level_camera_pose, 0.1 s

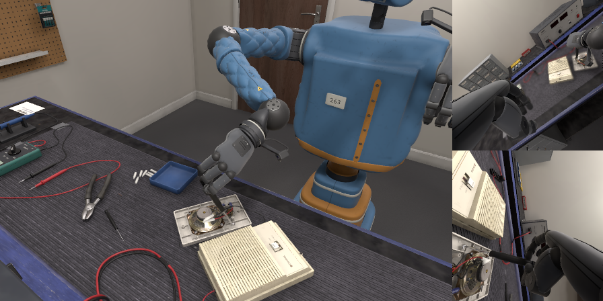R -49 425 509, -74 67 -2, -21 -27 -94, 0, tips 17 38 107, 25 60 109, 6 45 63, -14 43 56. L 403 268 533, 0 100 0, 55 0 84, 22, tips 17 -27 124, 25 -66 125, 6 -66 125, -14 -67 121. Camera 548, 0 55 83, 100 0 0
R488606377426567498479473406000t500500500i500500500m500500500r500500500 L601567383500600500555500584022t500500500i500500500m500500500r500500500

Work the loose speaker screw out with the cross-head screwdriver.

R487604377t501505498i499494497
